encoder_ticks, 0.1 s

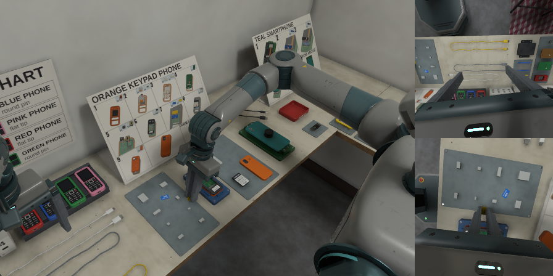R joints 88 22 -98 109 -96 72 6, 533 7 816, 2 17 -98, 99 -13 0, 14. L joints 110 62 -95 98 101 -101 37, 575 429 1027, 0 0 -100, 0 100 0, 128. Torso joints 628. Base. Camera 134 476 1616, 44 -59 -67, -78 -63 4
3045,2298,929,3294,950,2867,2111,14,3298,2751,963,3166,3198,904,2470,128,628,0,0,2048

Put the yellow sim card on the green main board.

3047,2298,930,3293,954,2870,2110,12,3298,2750,963,3165,3198,903,2470,128,628,0,0,2048
